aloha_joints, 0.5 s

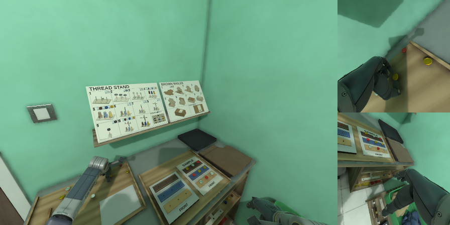R joints 93 15 -55 135 22 -102 -3, 345 -363 107, 5 -4 -100, 95 -31 6, 96, tips 15 -12 123, 21 106 124, 4 106 125, -13 107 122, -28 104 102. L joints 26 55 -43 52 16 -65 31, 694 307 14, 0 0 -100, -93 -36 0, 16, tips 17 -25 106, 17 -68 108, 7 -44 74, -10 -40 67, -22 -40 60. Torso joints 532. Base. Camera 126 -10 635, 94 -10 -34, -10 -99 0
[0.449, 0.963, -0.742, 0.908, 0.276, -1.129, 0.540, 0.16, 0.017, -0.025, 0.106, 0.017, -0.068, 0.108, 0.007, -0.044, 0.074, -0.010, -0.040, 0.067, -0.022, -0.040, 0.060, 1.623, 0.269, -0.969, 2.357, 0.388, -1.774, -0.060, 1.00, 0.015, -0.012, 0.123, 0.021, 0.106, 0.124, 0.004, 0.106, 0.125, -0.013, 0.107, 0.122, -0.028, 0.104, 0.102, 0.532, 0.000, 0.000, 0.000]

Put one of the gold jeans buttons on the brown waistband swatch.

[0.445, 0.949, -0.743, 0.885, 0.268, -1.095, 0.542, 0.07, 0.017, -0.030, 0.106, 0.018, -0.060, 0.107, 0.007, -0.044, 0.073, -0.010, -0.041, 0.066, -0.021, -0.040, 0.060, 1.622, 0.269, -0.968, 2.357, 0.389, -1.775, -0.060, 1.00, 0.015, -0.012, 0.123, 0.021, 0.106, 0.124, 0.004, 0.106, 0.125, -0.013, 0.107, 0.122, -0.028, 0.104, 0.102, 0.532, 0.000, 0.000, 0.000]
